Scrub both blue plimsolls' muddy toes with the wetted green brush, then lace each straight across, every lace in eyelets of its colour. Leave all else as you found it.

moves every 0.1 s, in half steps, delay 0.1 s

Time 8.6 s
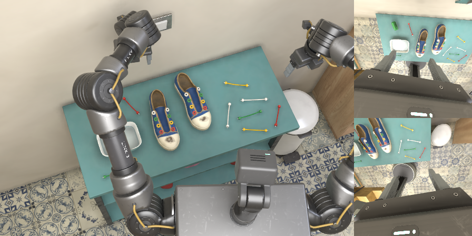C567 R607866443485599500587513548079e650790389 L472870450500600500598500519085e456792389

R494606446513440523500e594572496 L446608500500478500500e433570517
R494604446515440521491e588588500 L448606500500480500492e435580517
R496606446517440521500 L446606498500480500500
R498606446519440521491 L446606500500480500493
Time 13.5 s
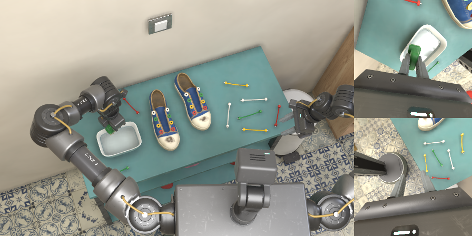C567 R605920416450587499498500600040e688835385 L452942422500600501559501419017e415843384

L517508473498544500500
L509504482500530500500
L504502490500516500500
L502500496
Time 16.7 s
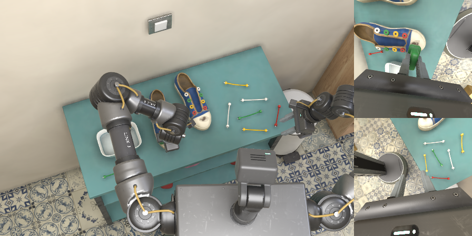C567 R605920416450587499498500600040e688835385 L502943412493597525525526407017e458843412

hold
hold
hold
L502512504
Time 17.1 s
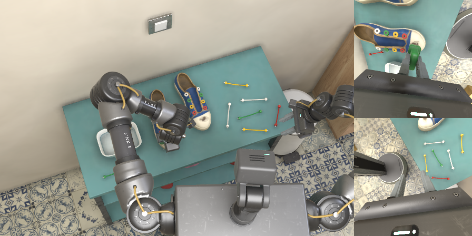C567 R605920416450587499498500600040e688835385 L502943412494597525525526407017e458843412

L502526508
L502532508502500502500
L500530508
L500524506
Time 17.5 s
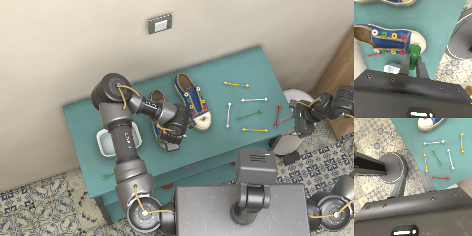C567 R605920416450587499498500600040e688835385 L502947414493597525524526407017e459848413

L504520506
L529516513
L543510518
L502510508
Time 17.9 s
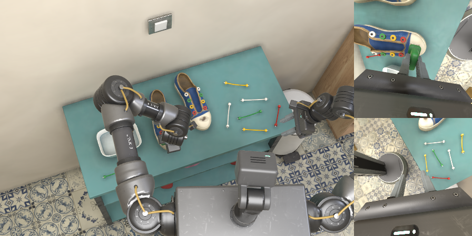C567 R605920415450587499498499600040e688835385 L504949414493596526524527407017e460850413

L454506494
L476506497
L526506507e534502508
L512508503e524500507
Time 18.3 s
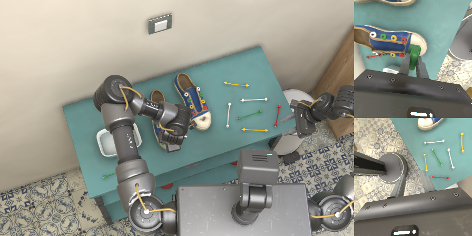C567 R605920415450587499498500600040e688835385 L503950415493596526524527407017e462850414

L470508493e468502491
L486508499e482504493
L528508509e543504510
L510508504e528504509
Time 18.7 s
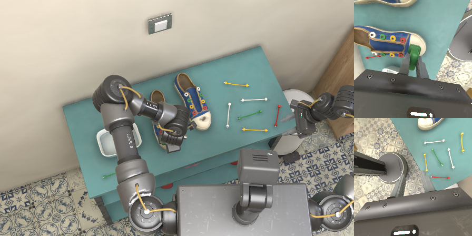C567 R606920416450586499498500600040e688835385 L503950414494596526525527407017e458850413

L466508492e465506490
L486506499e480506495
L530508509e534508508
L512508503e524504507
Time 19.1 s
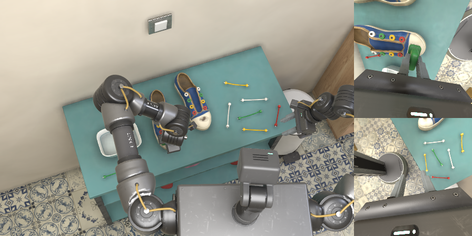C567 R606920416450586499498500600040e688834385 L503950414493596526525527407017e458850413

L466502492
L486500497
L532502507
L514502503
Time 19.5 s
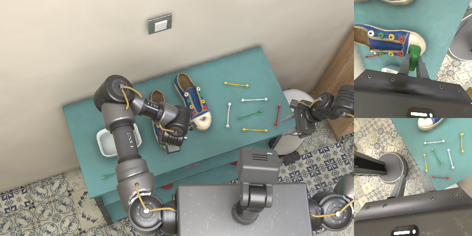C567 R606920416450586499498500600040e688835385 L503950414493596526524527407018e459851413

L468502491
L484504497
L532504509e541500510
L514504503e522500505
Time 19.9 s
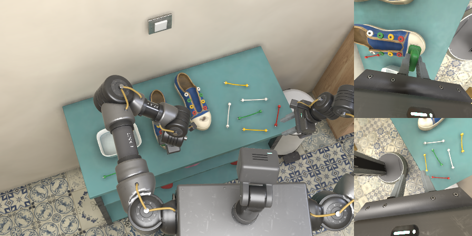C567 R606920416450586499498500600040e688835385 L502950413493596526524527407017e459851413

L468502491e466500492
L484502497e482500497
L531502511
L512502505
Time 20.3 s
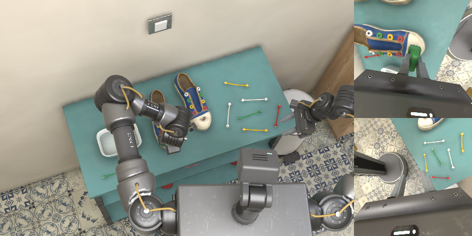C567 R606920416450586499498500600040e688835385 L503951413493596526524527407017e459851413

L468502493
L486500499
L533500511
L514500505
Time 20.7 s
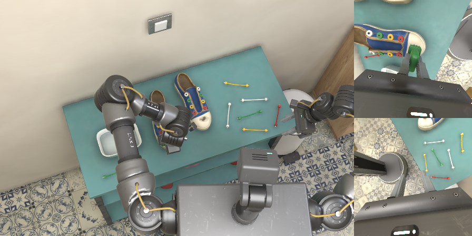C567 R606920416450586499498500600040e688835385 L502951413492596526524527407017e459851413

L468500493e465496490
L484500499e484494497
L531502511
L512502503
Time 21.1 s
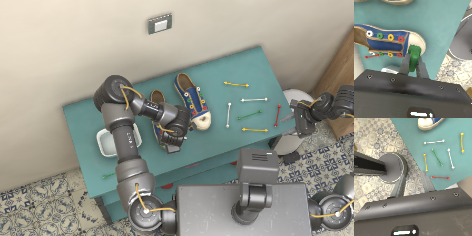C567 R606920416450586499498500600040e688835385 L502951414493596526524527407017e459851413

L466502492
L486502499500500498500
L533502511
L514502507
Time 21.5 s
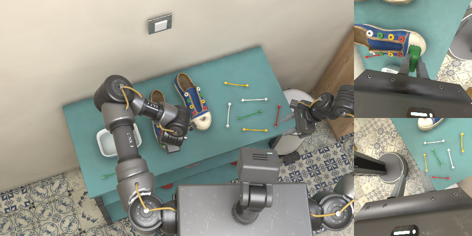C567 R606920416450586499498500600040e688835385 L502950414493596526524527407017e459851413

L468502493e468496491
L484502499
L533502511
L522500509
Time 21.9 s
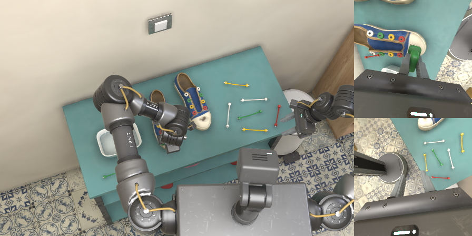C567 R606920416450586499498500600040e688835385 L502951414493596526525527407017e458850413

L476498495
L461482488
L483466489500498500500
L524460505500494500500
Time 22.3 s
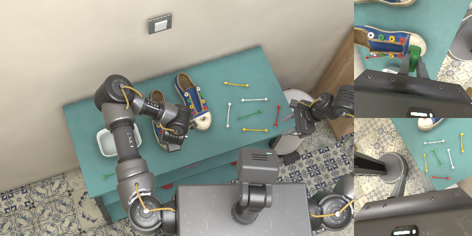C567 R606920416450586499498500600040e688835385 L502950414493596526525526407017e458850413

L557466523500490500500
L580480542500486500500e577478514
L589492554500484500500
L589498556500484500500
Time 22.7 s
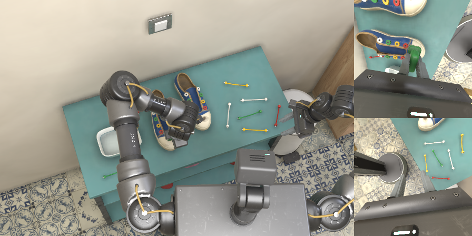C567 R605920416450587499498500600040e688835385 L510943418492596525530526408017e467844415

L587496554500484500500
L582496550500486500500e590488504
L574498545500488500500e588478498
L549498530502492500500
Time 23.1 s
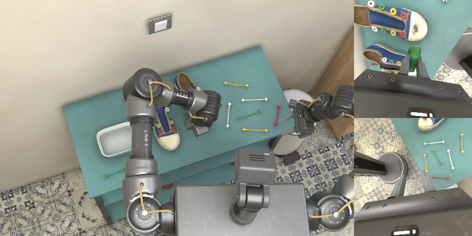C567 R605920416450587499498500600040e688835385 L529943430489597523541526412017e489842416

L521500511
hold
hold
hold
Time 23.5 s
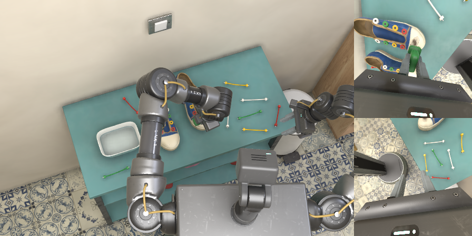C567 R605920416450586499498500600040e688835385 L534943432488596524543527414017e492841416

hold
L519504511498498500500
L529510521498496500500
L523524521
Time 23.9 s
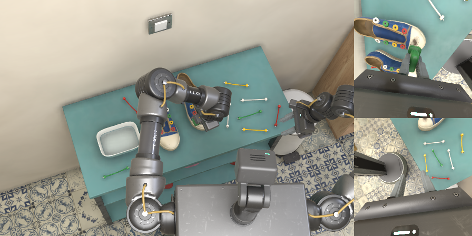C567 R605920416450587499498500600040e688835385 L535943433488597523544526414017e494843416

L507534516
L498536510
L500528510
L523516519
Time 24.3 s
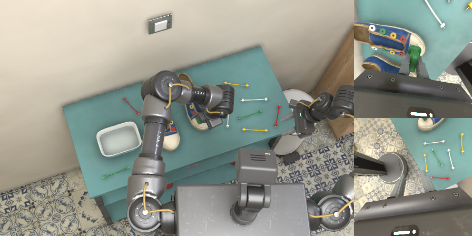C567 R605920416450587499498500600040e688835385 L537949436488597522544526414017e496848416

L539506522
L502504502
L457502478
L480500493e478496503
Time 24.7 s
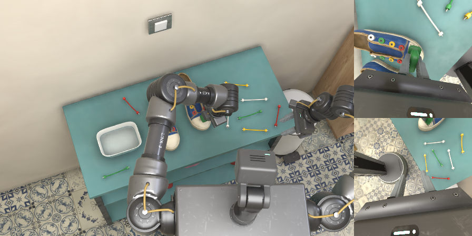C567 R605920416450586499498500600040e688835385 L541950439487597522544526414017e500849416

L529502517e530504497
L516502507e518500497
L471502481e470494503
R504502500 L486502491e480498503
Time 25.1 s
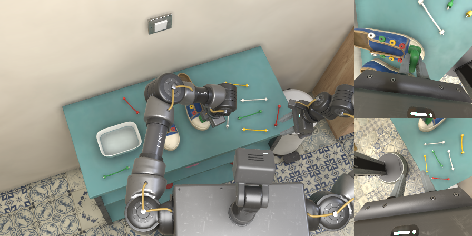C567 R604920416450587499498500600040e688835385 L540950439488597523544526414017e500849416

L527502515500500498500e526504497
L510502504e516500497
L467502479
L486500493
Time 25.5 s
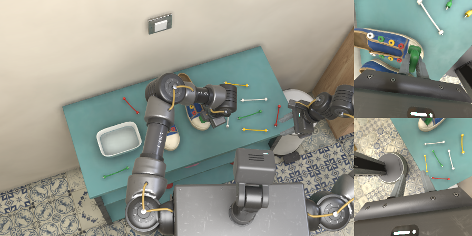C567 R604920415450587499498500600040e688835385 L540951438488597523544526414017e500849416

L531500517
L512502507
L467502481
L486502493
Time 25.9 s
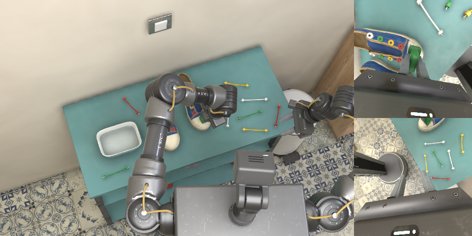C567 R605920416450587499498500600040e688836384 L539950437488597523545526414017e497849416

L529504515
L512504505e518500499
L467502481
L486502493
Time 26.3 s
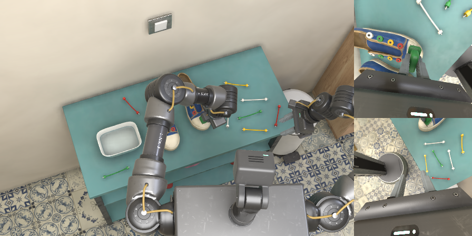C567 R605920415450587499498500600040e688835385 L541951438488597522544525414017e500850416

L531504515
L514502505
L469502481
L484500493
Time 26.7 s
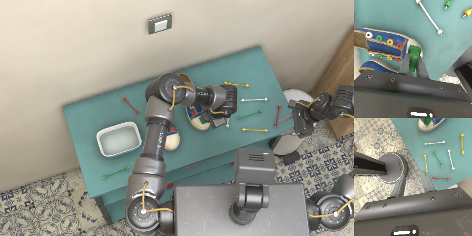C567 R605920415450587499498500600040e688835385 L541951437488597523544525414017e500850416

L527500519
L510502510e520496497
L467502483e470492503
L486500493e484494501
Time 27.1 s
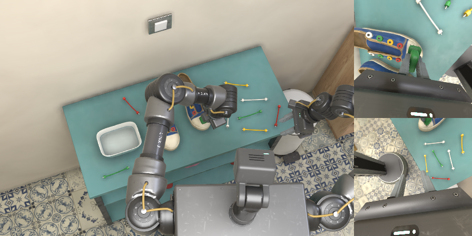C567 R605920416450587499498500600040e688835385 L541951437488597522544525414017e500850416

L527500517
L510500508
L467500487
L484500495
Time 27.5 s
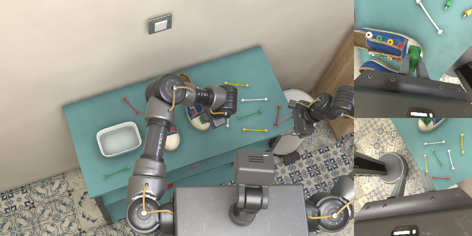C567 R605920415450587499498500600040e688836384 L541951438488597523545526414017e500849416

L529502519
L512502507
L467500483e472490503
L484500495e484496503
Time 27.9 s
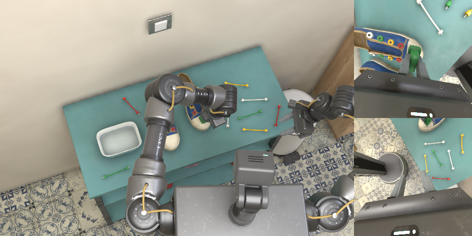C567 R605920415450587499498500600040e688836384 L540951438488597523545526414017e499850416

L527500519e530502497
L512502507e512506499
Re500502500 L467502483e468496503
L486500495e482498503
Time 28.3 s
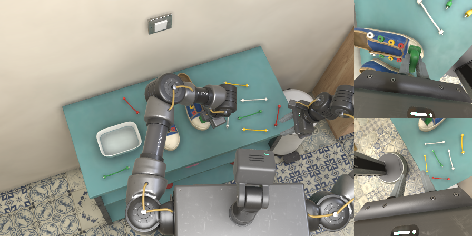C567 R605920415450587499498500600040e688835385 L540951438488597522544525414017e499849416

L529502519e534506494
L523500515
L477498487
L461478478500498500500
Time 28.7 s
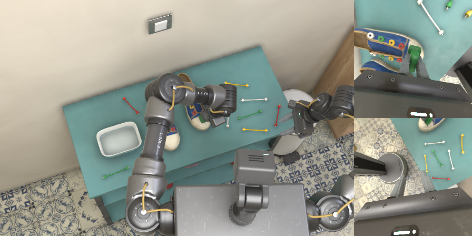C567 R605920415450587499498500600040e688836385 L541951438488597522544525414017e500849416

L467458481500494498500
L454448494500478492500
L426456505499462488500
L401466515497450486500e386474495
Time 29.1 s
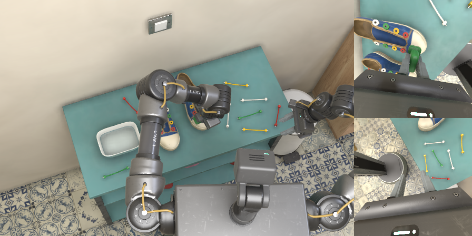C567 R605920416450587499498500600040e688835385 L533944435489597522550525417017e491844417

L395476517497448486500
L426486511500464490500
L466494504
hold
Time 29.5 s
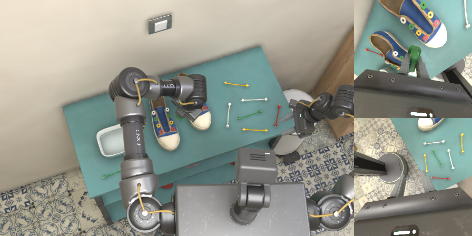C567 R605920416450587499498500600040e688835385 L514939438491598518575518437017e469841415

L506498500500500502500
hold
hold
L452492506498478494500
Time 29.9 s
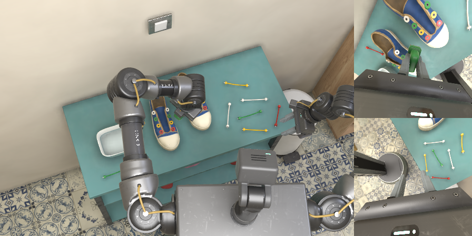C567 R605920416450586499498500600040e688835385 L515939438490598518575519437017e470841415

L411482514498458490500
L385476519497444486500
L383480519497442486500e394490463
L383490519497440488500
